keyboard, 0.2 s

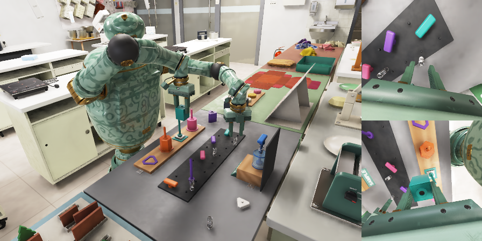R -14 426 933, 0 100 0, -81 0 59, 44. L 225 545 905, 0 100 0, 100 0 9, 35. Base. Camera 616, -2 46 89, 100 5 0

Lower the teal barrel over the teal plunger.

R> a12 r1 w29 x8
